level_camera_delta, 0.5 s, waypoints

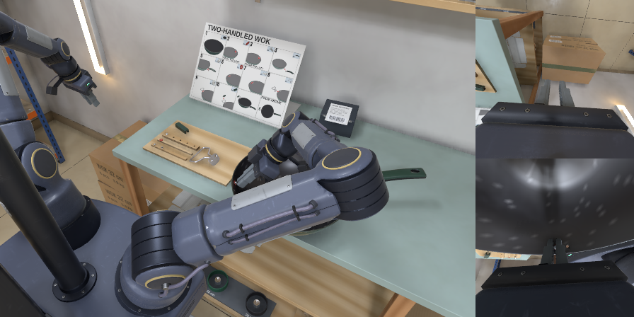R 15 663 638, -61 79 -2, 1 -2 -100, 4. L -512 644 1010, 16 95 26, -85 0 52, 18. Base. Camera 746, 0 67 74, 100 0 0

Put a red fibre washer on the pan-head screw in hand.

R499500499500500500503 L500500500 B500500500
